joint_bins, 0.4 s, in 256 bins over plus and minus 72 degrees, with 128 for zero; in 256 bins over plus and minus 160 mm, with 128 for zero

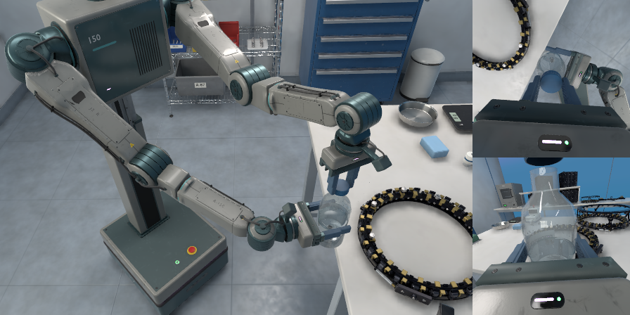R joints 45 -16 36 -95 48 -100, 819 136 169, 50 87 0, 87 -50 0, 78. L joints 73 -10 36 -3 -109 167, 813 121 294, 0 0 -100, -36 -93 0, 40. Torso joints 850. Camera 1066 -445 933, -54 49 -68, 70 71 -3

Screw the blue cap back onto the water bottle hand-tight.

128 128 128 128 128 128 158 128 128 128 128 128 127 3 128
